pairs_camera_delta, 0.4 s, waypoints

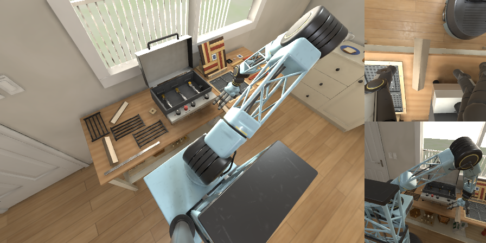R 368 -169 1101, -5 54 84, -83 45 -34, 145, tips 0 -86 176, 30 124 157, 0 82 178, -30 124 157. Base. Camera 955, 0 -53 -85

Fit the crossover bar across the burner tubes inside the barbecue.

position x=-59 y=-34 z=-77 rotation rx=+0.2 ry=-5.3 rz=-8.8 grip=-28 thumb thumb_x=+0 thumb_y=+13 thumb_z=+0 index index_x=+0 index_y=+0 index_z=+0 middle middle_x=+0 middle_y=-16 middle_z=+0 ring ring_x=+0 ring_y=+0 ring_z=-1 | base forward=+0 left=+0 turn_left=+0.0
